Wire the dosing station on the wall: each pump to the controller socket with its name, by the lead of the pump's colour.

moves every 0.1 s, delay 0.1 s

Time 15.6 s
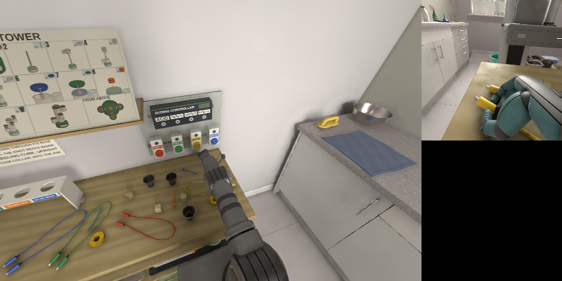C540 R526685377565575504507500400004t515526589i515549591m505537560e505614334 E480540

Rt500504499i500497499m500500497
Rt501505498i501496498
Rt501503499i501497499m500500497
Rt501504499i501496499
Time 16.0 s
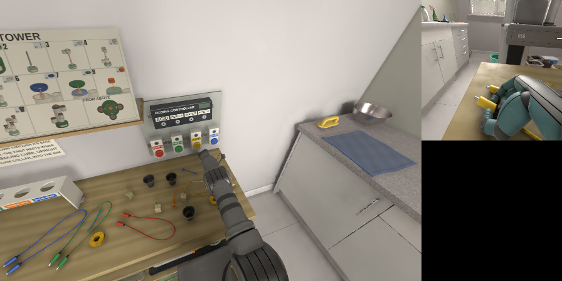C540 R526685377565575504507500400004t515527589i515549591m505537557e505614334 E480540

Rm500500498
R500498500t500505499i500494498m500500498
R500488499501502501500t501507497i501492496
R500476498501505502500t501508497m500501498
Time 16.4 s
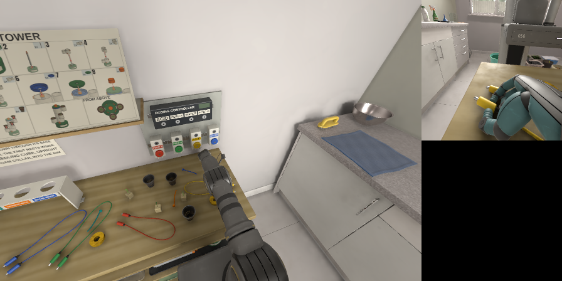C540 R526685377565575504507500400003t515527590i515549592m505537554e505613334 E480540

R500461497502512503500t501509497i502492496
R500452495504519505500
R500448493506526506500t501508497
R499448492508531507500
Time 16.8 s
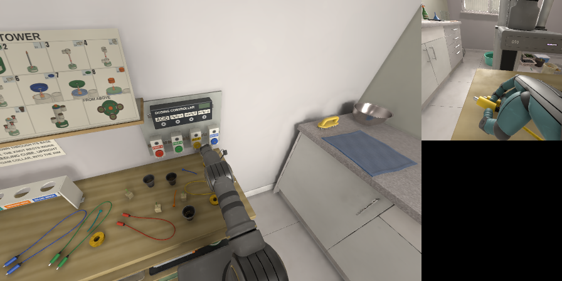C540 R526674376563578498494503400003t514528590i517549592m505538553e508602334 E480540

R498452492509535506500t502509497i501491495
R497457493510536505500t502511496i501489494
R496462493511537504500t502512494i501487492
R496466494511536502500t502511495i499488493e513466488
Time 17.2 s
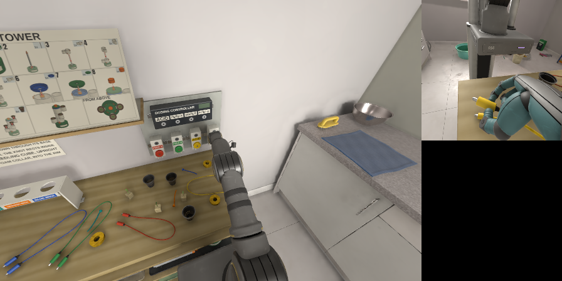C540 R525659373555582485458511410002t514528590i519548592m505538553e515590332 E480540

R495469495511537500500t502507497i498492495m500500499
R495471496511537498500t503507497
R494474497511537497500
R494475497510536495500i501492496
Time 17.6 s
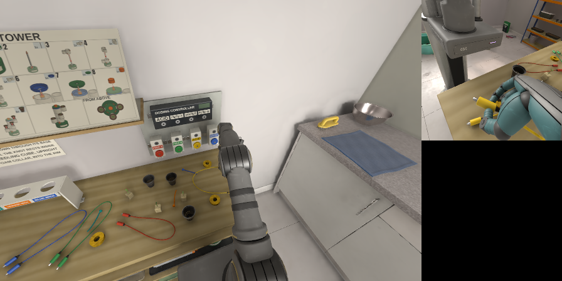C540 R523650371547585476427521435003t515527590i515548591m505538552e518580327 E480540

R493477498509536494500
R493479498508536492500
R492481499508537491500
R492482500507537490500
